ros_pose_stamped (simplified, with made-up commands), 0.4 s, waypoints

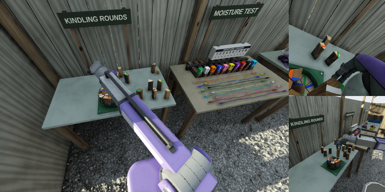R 726 266 265, -1 0 -100, 90 -44 -1, 37, tips 16 20 122, 24 72 123, 6 72 123, -8 29 64, -17 31 57. Base. Head -12 50. Camera 32 156 874, 63 -14 -77, -21 -98 0
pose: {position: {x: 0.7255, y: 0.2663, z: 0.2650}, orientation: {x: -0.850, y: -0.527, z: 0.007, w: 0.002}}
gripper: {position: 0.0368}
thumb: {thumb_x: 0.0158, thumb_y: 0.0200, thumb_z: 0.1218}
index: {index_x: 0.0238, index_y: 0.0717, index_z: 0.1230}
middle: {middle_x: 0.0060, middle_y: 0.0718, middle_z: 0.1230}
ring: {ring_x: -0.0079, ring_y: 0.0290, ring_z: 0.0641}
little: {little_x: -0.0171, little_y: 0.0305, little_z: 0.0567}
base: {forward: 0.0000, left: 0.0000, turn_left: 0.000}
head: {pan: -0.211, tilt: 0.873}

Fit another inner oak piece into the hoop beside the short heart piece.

pose: {position: {x: 0.7323, y: 0.2680, z: 0.1834}, orientation: {x: -0.846, y: -0.532, z: 0.020, w: 0.029}}
gripper: {position: 0.0222}
thumb: {thumb_x: 0.0199, thumb_y: 0.0571, thumb_z: 0.1067}
index: {index_x: 0.0215, index_y: 0.0512, index_z: 0.1179}
middle: {middle_x: 0.0053, middle_y: 0.0512, middle_z: 0.1150}
ring: {ring_x: -0.0085, ring_y: 0.0294, ring_z: 0.0627}
little: {little_x: -0.0161, little_y: 0.0305, little_z: 0.0573}
base: {forward: 0.0002, left: 0.0000, turn_left: 0.000}
